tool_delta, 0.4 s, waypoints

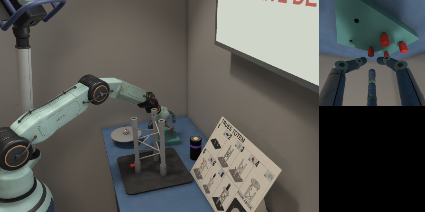R 35 776 1514, 49 77 41, -26 -32 91, 29, tips 0 -22 147, 20 11 147, -19 11 147. Base. Camera 858, -2 40 92, 100 4 0

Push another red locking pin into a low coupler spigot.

R515488522500500500499t500501500i500500500m500500500 B500500500
